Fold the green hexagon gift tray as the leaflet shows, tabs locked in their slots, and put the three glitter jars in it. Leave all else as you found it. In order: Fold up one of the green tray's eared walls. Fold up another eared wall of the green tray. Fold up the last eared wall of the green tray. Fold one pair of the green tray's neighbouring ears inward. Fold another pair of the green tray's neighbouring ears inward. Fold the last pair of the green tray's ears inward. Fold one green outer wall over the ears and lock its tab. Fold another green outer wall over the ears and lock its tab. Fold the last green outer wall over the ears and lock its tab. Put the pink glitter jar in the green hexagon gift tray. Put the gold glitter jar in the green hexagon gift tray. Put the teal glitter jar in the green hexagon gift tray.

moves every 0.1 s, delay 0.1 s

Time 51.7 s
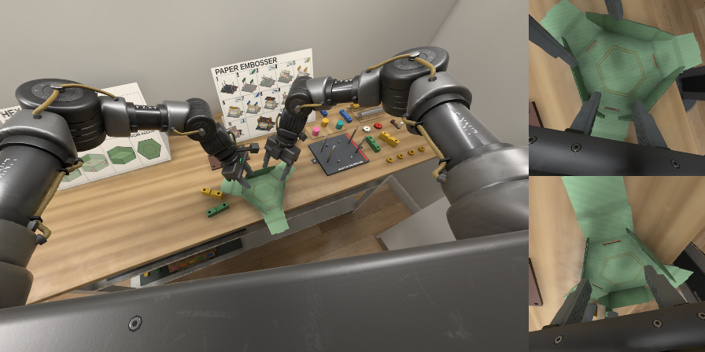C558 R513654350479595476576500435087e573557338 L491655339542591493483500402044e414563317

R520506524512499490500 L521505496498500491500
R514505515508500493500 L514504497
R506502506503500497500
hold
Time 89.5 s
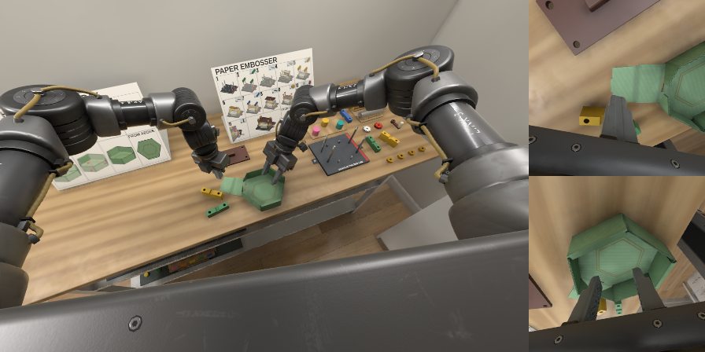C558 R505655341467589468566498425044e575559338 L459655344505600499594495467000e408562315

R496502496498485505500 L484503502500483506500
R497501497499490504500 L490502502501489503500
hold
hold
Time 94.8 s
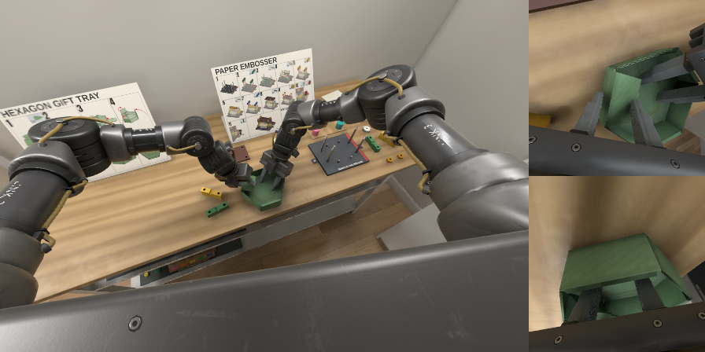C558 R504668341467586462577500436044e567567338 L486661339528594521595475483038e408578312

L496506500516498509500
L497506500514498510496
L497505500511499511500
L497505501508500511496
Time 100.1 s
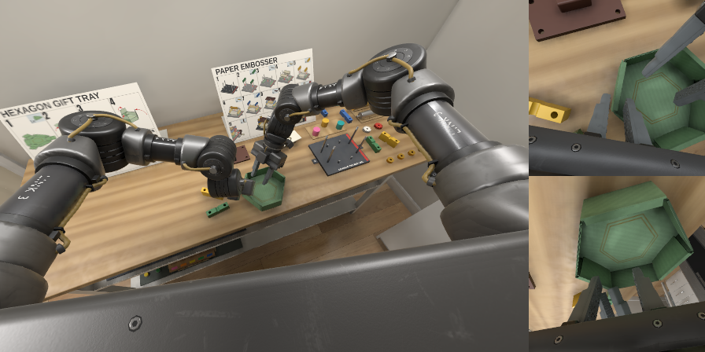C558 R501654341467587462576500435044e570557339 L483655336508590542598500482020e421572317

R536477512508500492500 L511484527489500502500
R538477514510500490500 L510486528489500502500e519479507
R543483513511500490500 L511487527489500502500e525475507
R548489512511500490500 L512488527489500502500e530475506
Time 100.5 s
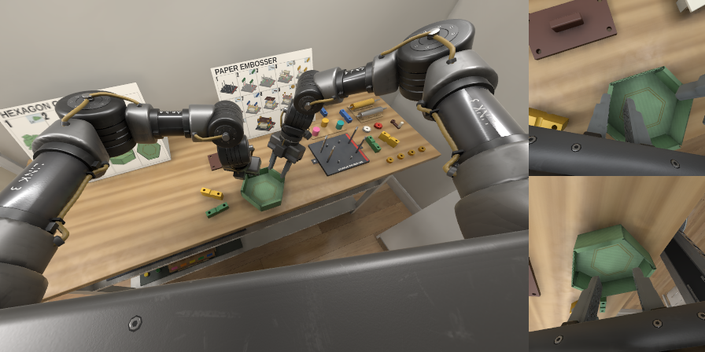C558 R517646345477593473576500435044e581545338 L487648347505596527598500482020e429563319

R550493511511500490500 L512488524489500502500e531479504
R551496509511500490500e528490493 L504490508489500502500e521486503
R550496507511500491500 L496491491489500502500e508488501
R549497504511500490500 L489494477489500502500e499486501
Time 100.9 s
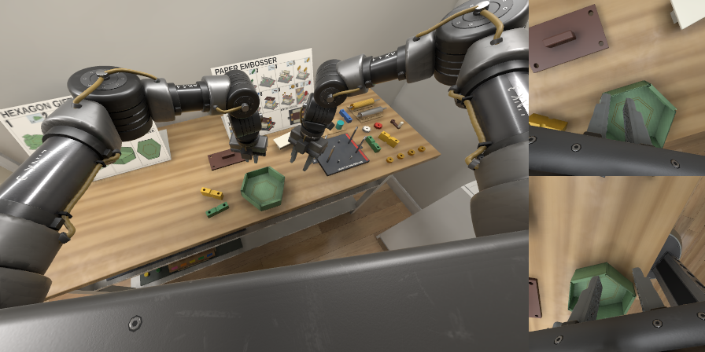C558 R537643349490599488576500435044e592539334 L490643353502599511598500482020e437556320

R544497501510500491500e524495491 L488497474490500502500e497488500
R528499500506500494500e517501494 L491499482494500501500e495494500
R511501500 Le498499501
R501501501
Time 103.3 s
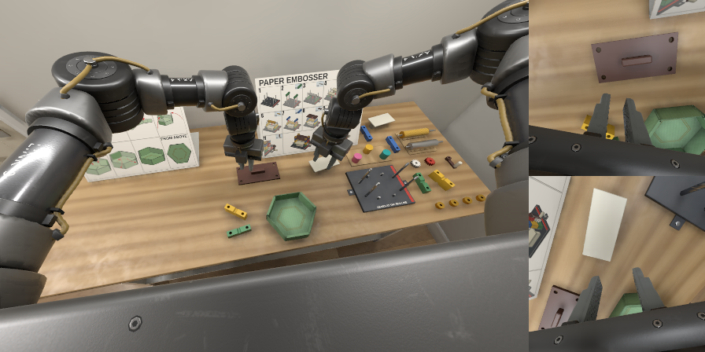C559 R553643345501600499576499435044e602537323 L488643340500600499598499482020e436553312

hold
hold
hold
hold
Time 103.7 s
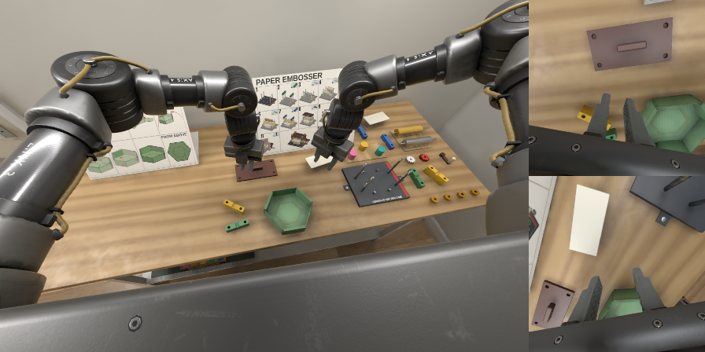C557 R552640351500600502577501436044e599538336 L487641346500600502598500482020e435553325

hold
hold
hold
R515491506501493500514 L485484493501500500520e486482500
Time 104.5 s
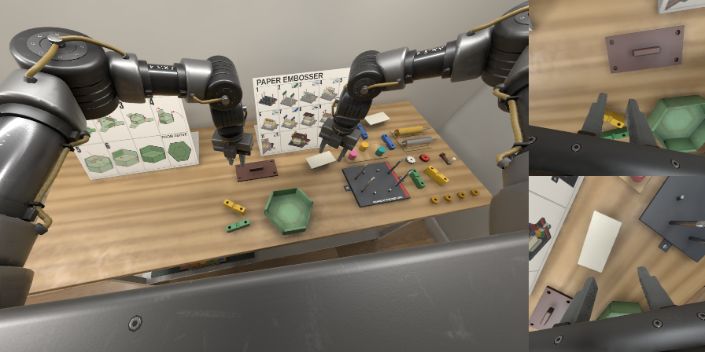C558 R564640360500600500587500451058e607538329 L474635345500600500598500482040e422541319

R545506525501481500500 L450493490
R545512521501481500500e516513493 L450496488
R543518519501481500500e511518495 L452501486
R538529515500482500500e508523498 L454507486
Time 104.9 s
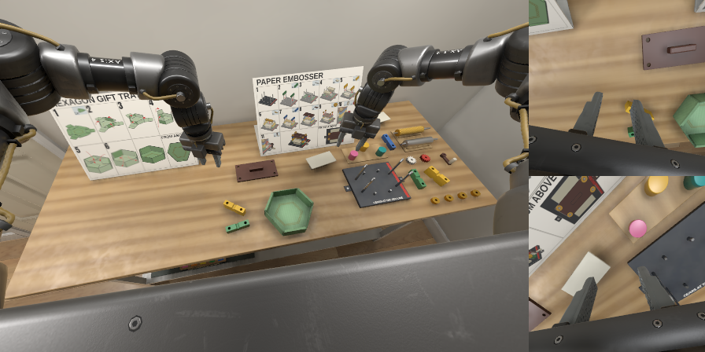C558 R583643371499600500597501477058e613544327 L454633341500600501598500482040e403539314

R530534512501483500500e504527498 L459511487
R517525506501489500500e502521500 L474509491500500500500
R506510502 L489503495
R500500500501499500500
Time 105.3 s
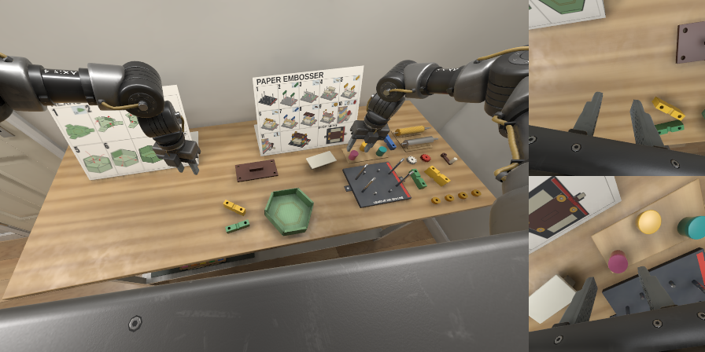C558 R593654374499600500600501496058e614552326 L440636336500600501598500482040e392541309

hold
hold
L500500501
R499500501
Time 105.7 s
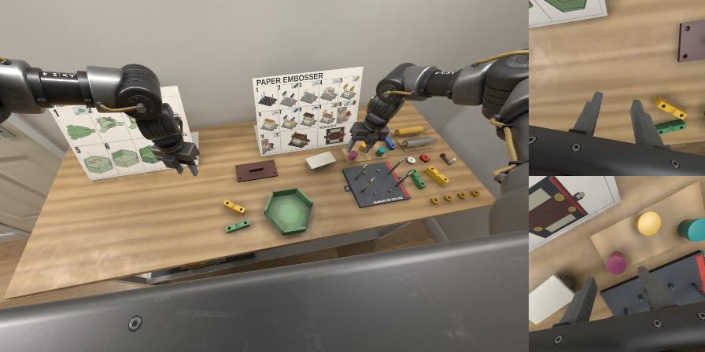C558 R593655374499600501600501496058e614552326 L440636336500600501598500482040e392541309

R498500502 L499500502
hold
hold
hold
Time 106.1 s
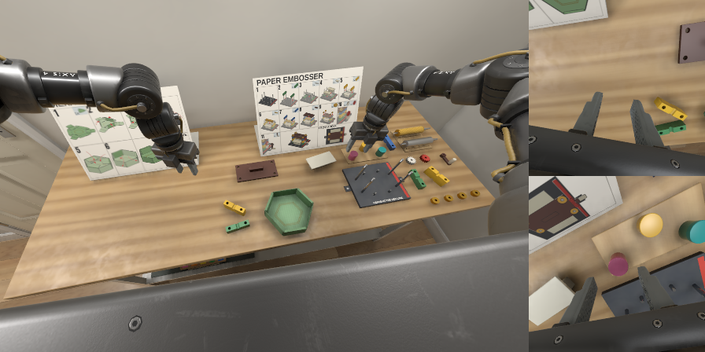C558 R593655375499600501600501496058e613552326 L440637337500600501598500482040e392541309

R502514501
R503527501
R502528500
R500519501
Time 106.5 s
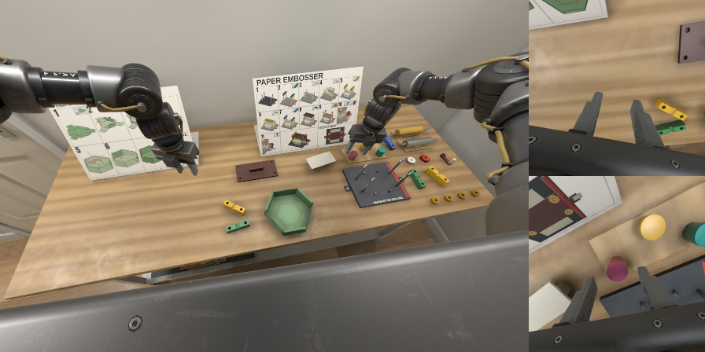C558 R594662375499600501600501496058e611558327 L440637337500600501598500482040e392541309

R500509500
hold
hold
R500500500500500500495
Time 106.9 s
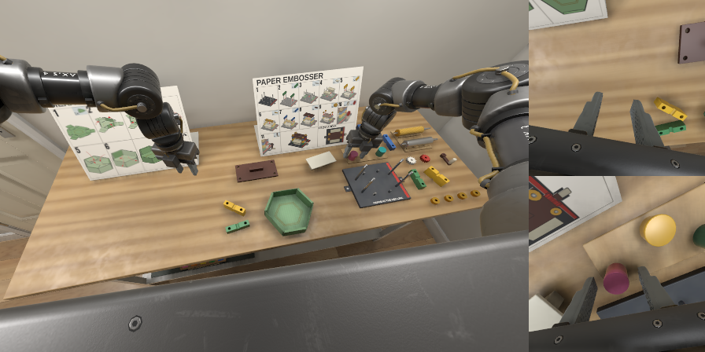C558 R594665375499600501600501496058e611559327 L440637337500600501598500482040e392541309

R500500500
hold
R500499500500500500495
hold
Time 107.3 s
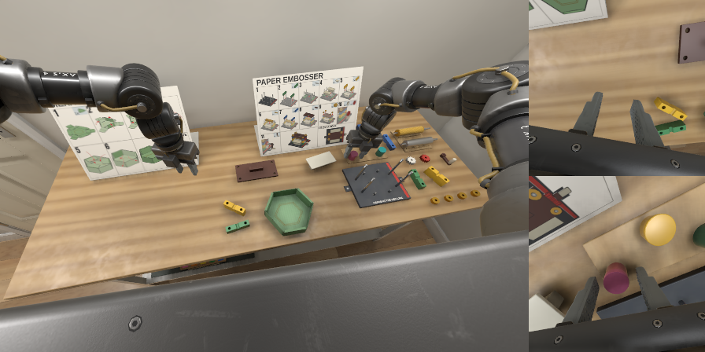C558 R594665375499600501600501496048e610559327 L440637337500600500598500482040e392541309

R500500500500500500495
hold
R500500500500500500495
hold
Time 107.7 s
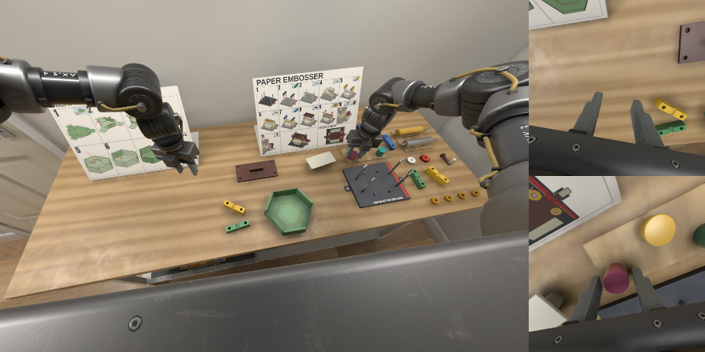C558 R594665375499600501600501496038e610559327 L440637337500600501598500482040e392541309

R500500500500500500495
hold
R499500499500500500495
hold
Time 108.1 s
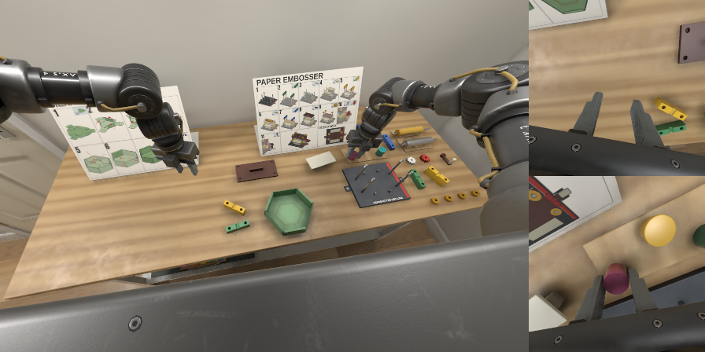C558 R594665375499600501600501496030e610559327 L440637337500600501598500482040e392541309

R500499500500500500495
hold
hold
hold
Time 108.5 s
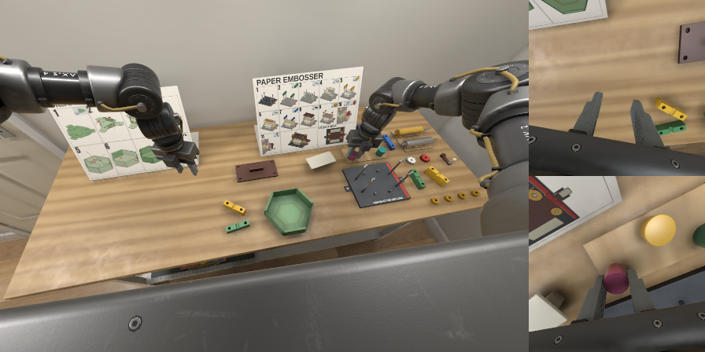C558 R594665375499600501600501496030e610559327 L440637337500600501598500482040e392541309

R500495500
R500489500
R500476500
R498465499
R486459496
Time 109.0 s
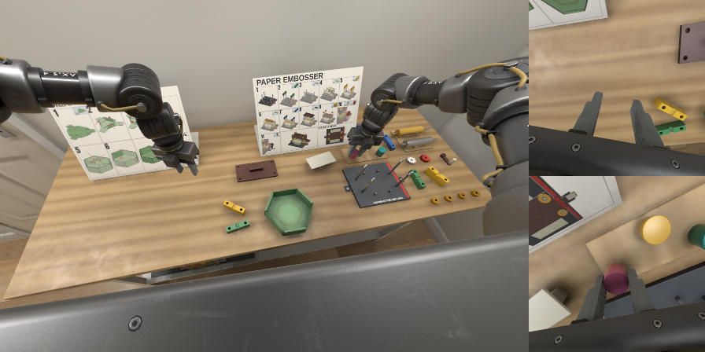C558 R594659375499600501600501496030e613553326 L440637337500600500598500482040e392541309

R472462491
R460470487
R453478484
R451486481e484489508
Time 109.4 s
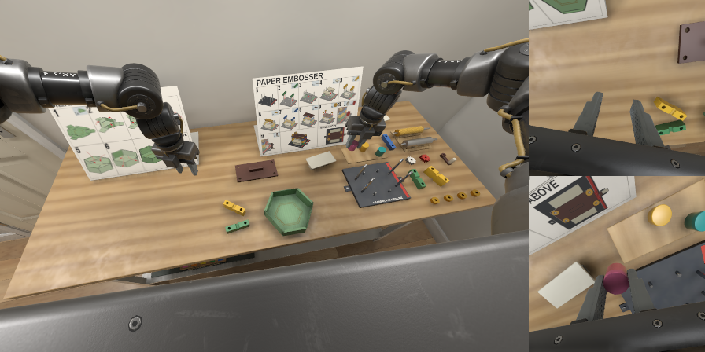C558 R581645371500600501600501496030e612546327 L440637337500600501598500482040e392541309

R451489479
R453492475 L500500500
R453494473
R454497470
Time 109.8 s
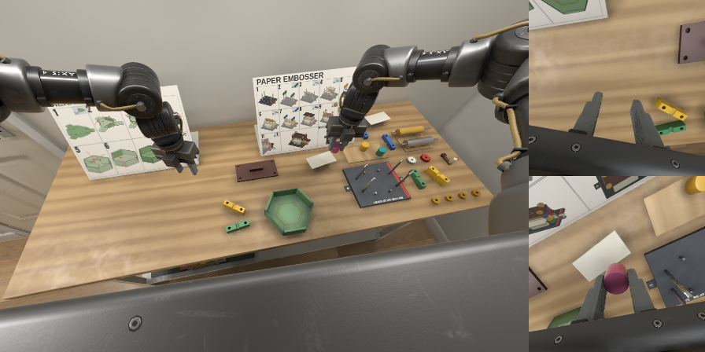C558 R561640362500600501600500496030e605543330 L440636337500600501598500482040e392541309

R455498468
R457499465
R459501463e473500510
R461504461
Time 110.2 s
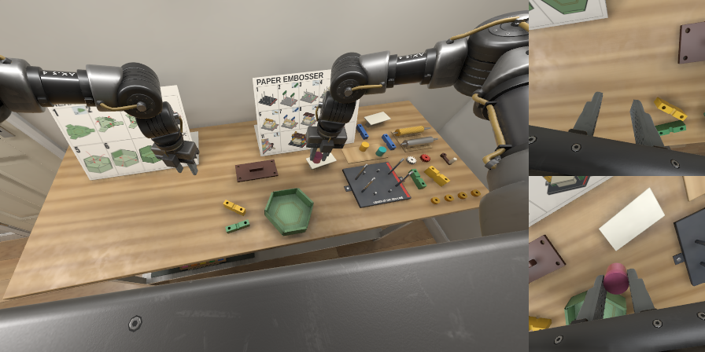C558 R543639348500600501600500496030e595544334 L440636337500600500598500482040e392541309

R464506459
R467511457
R470515458
R476524461
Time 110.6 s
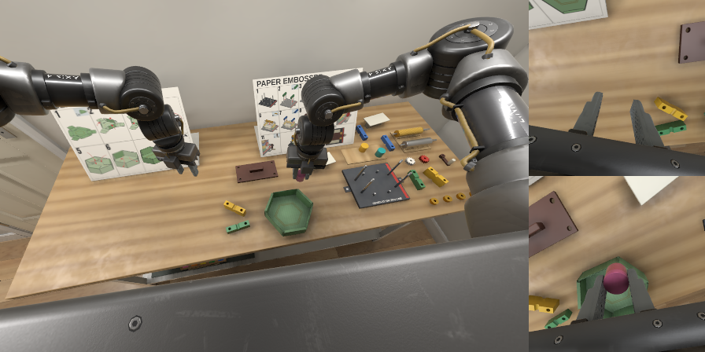C558 R529644332499600501600501496030e581550338 L440638337500600500598500482040e392542309

R482530468
R490522480
R497509493
hold
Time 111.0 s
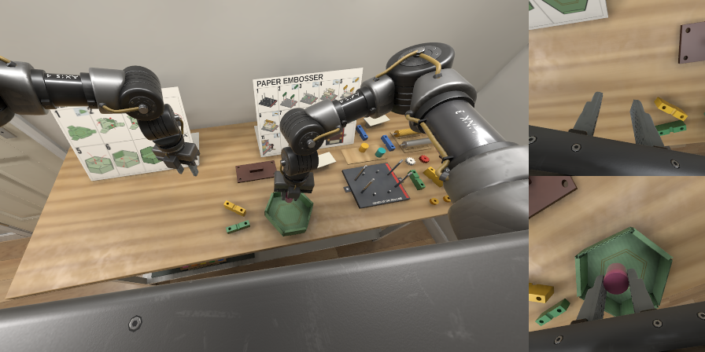C558 R523653321499600501600501496030e574558338 L440638337500600500598500482040e393542309

hold
hold
hold
hold
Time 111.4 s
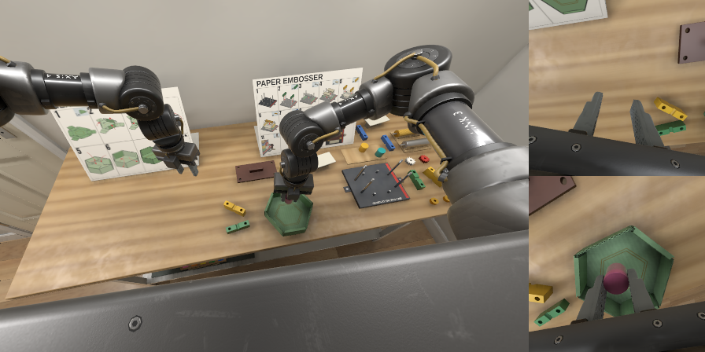C558 R523654321499600501600501496030e574558338 L440638337500600501598500482040e392542309

L500500499
hold
R501499499
hold
R500500500
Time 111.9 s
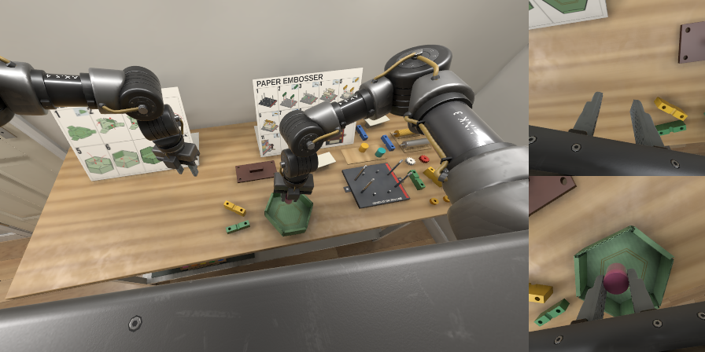C558 R523653320499600501600501496030e574558338 L440638337500600501598500482040e392542309

hold
R500506500
R500516501
R500526502
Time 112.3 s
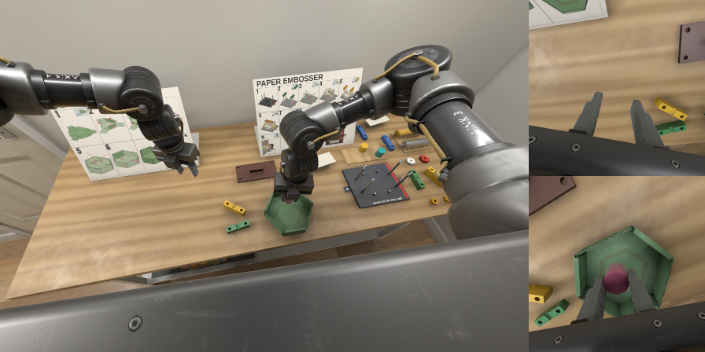C558 R523655321500600501600501496030e574561338 L440638337500600501598500482040e392542309

R500530501
R500527500
R500519500
R500510500500500500510
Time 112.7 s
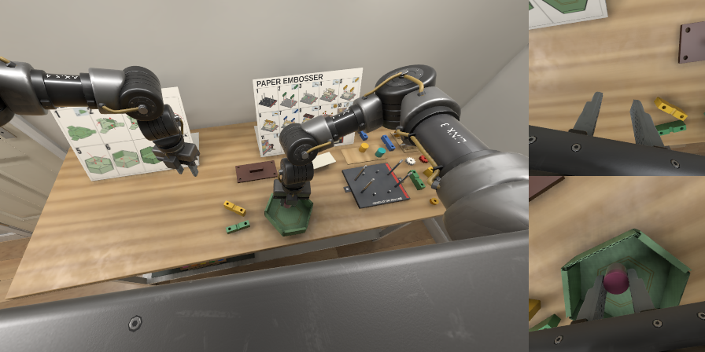C558 R523666321500600500600500496030e574569336 L440638336500600500598500482040e392542309

hold
hold
hold
hold
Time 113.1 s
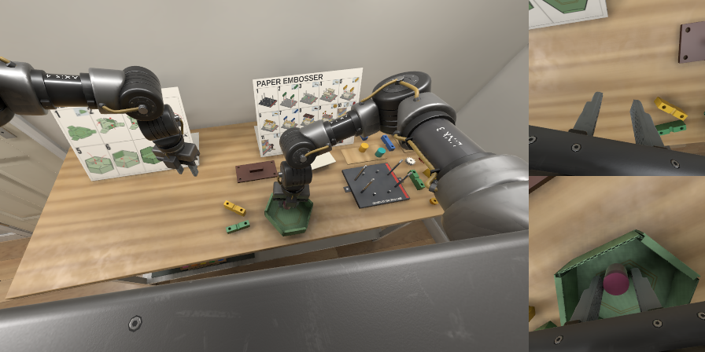C558 R523668321500600500600500496040e574570336 L440638337500600501598500482040e392542309

hold
R500477499
R501456502500500500518
R506450515500499500500e513457505 L500499499
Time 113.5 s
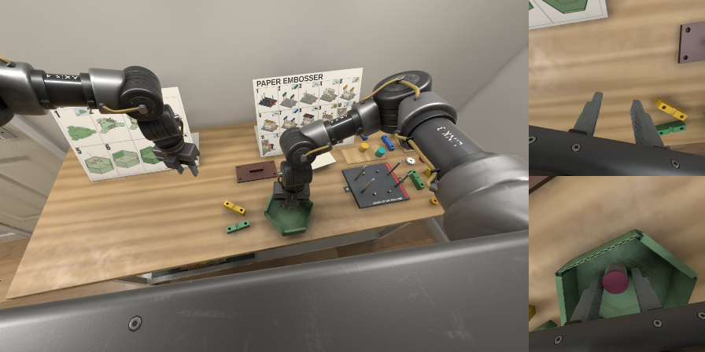C558 R523662321499600501600501496040e575563337 L440638336500600500598500482040e392542309

R513458528500498500500e519461501
R521470539500498500500e526470498
R527480546500497500500e530479496
R532488548e531486494
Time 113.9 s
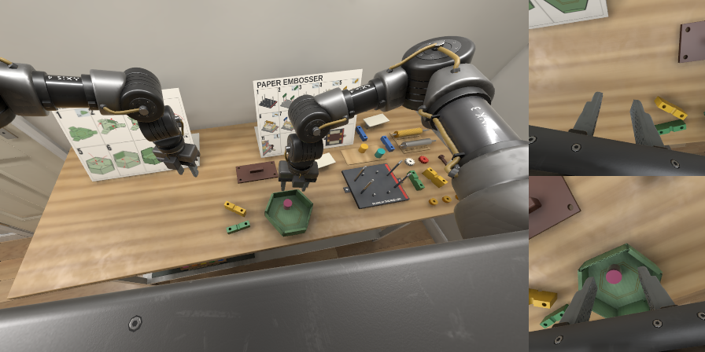C558 R529647333500600501600500499058e585551337 L440638336500600501598500482040e392543310

R534490547500498500500e528488493
R537494543500497500500e526490493
R538496541
R541498539501498500500
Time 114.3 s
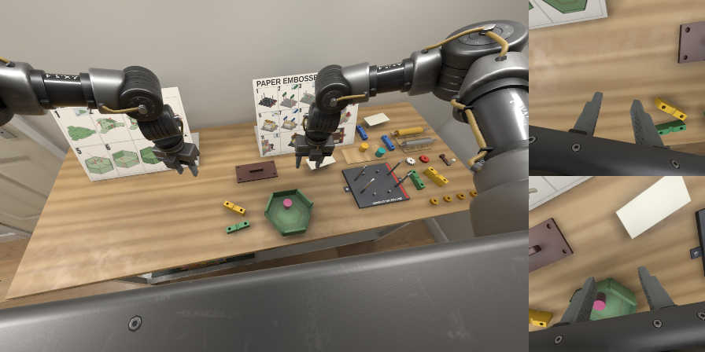C558 R543644352499600500600501503058e596547334 L440639336500600501598500482040e392542309

R545500538501498500500
R546500535500497500500
R549501533500497500500
R550503529
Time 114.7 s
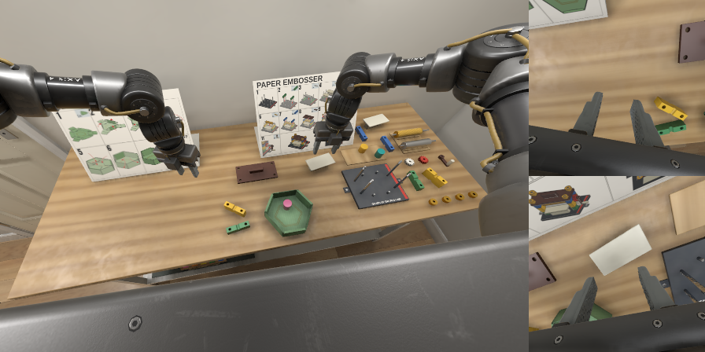C558 R561645367499600500600501506058e603547331 L440639336500600501598500482040e392543309

R551504526501498499500
R552507524501497499500
R552508522500497500500
R554511519500498500500
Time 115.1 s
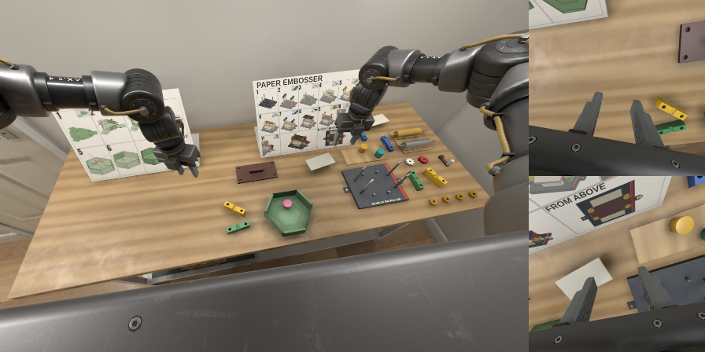C558 R583647378499600500600501510058e608549329 L440639336500600501598500482040e392543309

R553513517501498500500
R550522513501498499500
R542527510501497499500
R525520505
